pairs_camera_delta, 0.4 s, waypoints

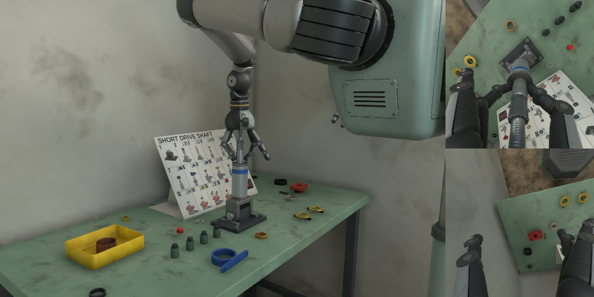R 506 -102 1366, 0 99 16, -75 10 -66, 126, tips 0 -76 145, 23 102 130, 0 74 147, -23 102 130. L 55 24 1113, 2 98 18, -100 3 -8, 22, tips 0 21 144, 23 -84 143, 0 -19 147, -23 -87 141. Base. Camera 423, 0 -99 -16

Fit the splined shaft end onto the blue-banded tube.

R: position x=+0 y=+0 z=+0 rotation rx=+0.0 ry=+0.0 rz=-0.1 thumb thumb_x=+0 thumb_y=+1 thumb_z=+0 index index_x=+0 index_y=+1 index_z=-1 ring ring_x=+0 ring_y=+1 ring_z=-1 | L: position x=+0 y=+0 z=+0 rotation rx=-0.1 ry=+0.0 rz=+0.0 grip=+3 thumb thumb_x=+0 thumb_y=+1 thumb_z=+0 index index_x=+0 index_y=-4 index_z=-2 middle middle_x=+0 middle_y=-2 middle_z=-1 ring ring_x=+0 ring_y=-3 ring_z=-2 | base forward=+0 left=+0 turn_left=+0.0
